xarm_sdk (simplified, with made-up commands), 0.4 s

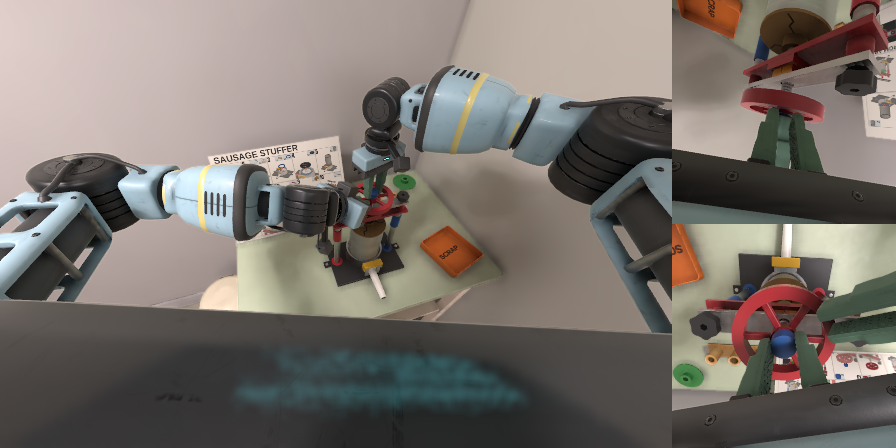R 513 -68 308, -1 0 -100, -59 81 0, 24. L 467 -36 309, 66 -48 -57, 58 81 -1, 13. Base. Camera 84 4 689, 64 3 -77, 5 -100 0
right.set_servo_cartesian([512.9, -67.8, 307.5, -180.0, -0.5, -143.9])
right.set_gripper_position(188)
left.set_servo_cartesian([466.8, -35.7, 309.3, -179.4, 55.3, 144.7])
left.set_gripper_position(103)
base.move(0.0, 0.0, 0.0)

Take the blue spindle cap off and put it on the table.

right.set_servo_cartesian([513.0, -67.9, 311.0, -180.1, -0.4, -143.9])
right.set_gripper_position(0)
left.set_servo_cartesian([470.7, -38.1, 306.4, -179.5, 55.3, 144.7])
base.move(0.1, -0.2, 0.0)
